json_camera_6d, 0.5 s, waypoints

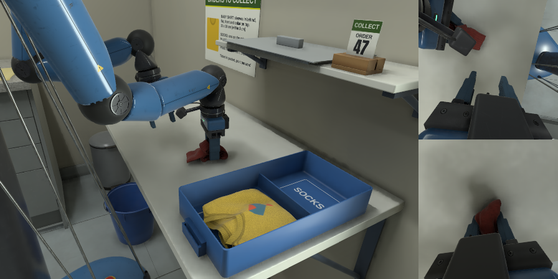R 10 38 874, 1 89 45, 24 44 -86, 36. L -140 -57 868, 22 92 32, -91 31 -29, 50. Base. Camera 1257, 1 -90 -44
{"right": {"position": [0.010, 0.038, 0.874], "rotation": [0.970, -0.120, 0.213, 0.244, 0.438, -0.865], "gripper": 0.036}, "left": {"position": [-0.140, -0.057, 0.868], "rotation": [0.365, 0.231, -0.902, -0.906, 0.314, -0.286], "gripper": 0.050}, "base": [0.000, 0.000, 0.000]}

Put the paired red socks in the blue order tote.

{"right": {"position": [0.010, 0.026, 0.866], "rotation": [0.964, -0.185, 0.189, 0.254, 0.451, -0.856], "gripper": 0.036}, "left": {"position": [-0.139, -0.056, 0.868], "rotation": [0.364, 0.231, -0.902, -0.905, 0.314, -0.285], "gripper": 0.050}, "base": [0.000, 0.000, 0.000]}
